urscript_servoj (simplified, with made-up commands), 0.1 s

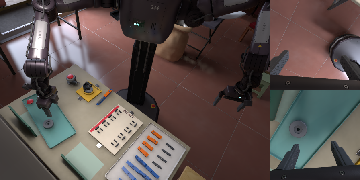R joints 89 46 -113 70 -68 7 19, 553 -353 97, 0 0 -100, -99 -11 0, 67. L joints -5 123 -27 111 -48 20 112, 345 503 201, 0 0 -100, 0 -100 0, 110. Torso joints 796. Base. Camera 973 91 908, -64 -7 -77, -23 97 10
right: servoj([1.5565, 0.8012, -1.9655, 1.2158, -1.1837, 0.1288, 0.3335])
right: rq_move(100)
left: servoj([-0.0895, 2.1516, -0.4679, 1.9366, -0.8457, 0.3559, 1.9567])
left: rq_move(0)
set_torso([0.796])
set_base([0.000, 0.000, 0.0000])

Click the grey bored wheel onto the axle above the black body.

right: servoj([1.5046, 0.6776, -2.0096, 0.9710, -1.1276, 0.2207, 0.1114])
left: servoj([-0.0861, 2.1527, -0.4711, 1.9383, -0.8452, 0.3565, 1.9564])
set_base([0.000, 0.000, 0.0004])
